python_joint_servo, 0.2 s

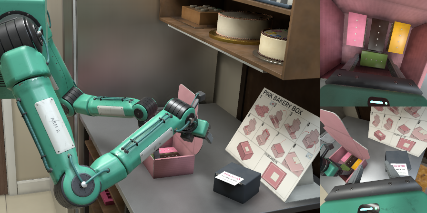R joints 21 30 -25 107 50 -62 -16, 628 -143 201, 53 56 -64, 74 -67 2, 66. L joints 21 12 -46 96 14 -95 53, 525 61 26, 21 3 -98, 12 -99 0, 87. Torso joints 836. Base. Camera 175 -1440 794, 22 91 -34, 97 -22 5
right.servo_j([0.371, 0.515, -0.444, 1.876, 0.873, -1.090, -0.281])
right.gripper.move(0.066)
left.servo_j([0.366, 0.211, -0.798, 1.678, 0.238, -1.651, 0.921])
left.gripper.move(0.087)
torso.move(0.836)
base.move(0.000, 0.000, 0.000)

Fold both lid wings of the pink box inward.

left.servo_j([0.386, 0.212, -0.787, 1.741, 0.255, -1.729, 0.927])
